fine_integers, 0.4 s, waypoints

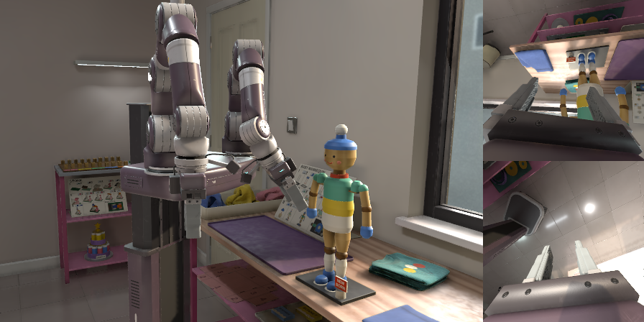R 305 -394 326, 0 0 -100, 68 -73 0, 45. L 375 -29 322, 40 35 -85, -66 75 0, 94. Base. Camera 856 -1091 606, -52 84 -15, 85 53 1
30505,-39410,32648,-29234,-11469,-75,4479,37497,-2933,32163,-9150,24439,2641,9400,0,0,0

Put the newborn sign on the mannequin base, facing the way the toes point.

done
